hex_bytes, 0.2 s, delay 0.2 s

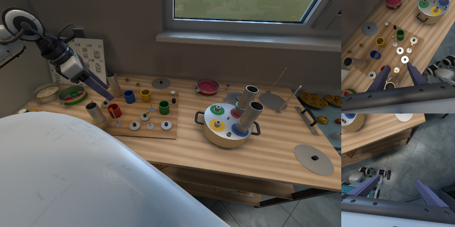R 400 253 -123, 0 100 0, 81 0 -59, 128. L -251 323 398, 32 93 21, 56 0 -83, 64. Base. Head 36 49. Camera 558, 0 75 66, 100 0 0

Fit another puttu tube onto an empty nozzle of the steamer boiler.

80080080080080080000066172C8307EB8008357F7800800800800800
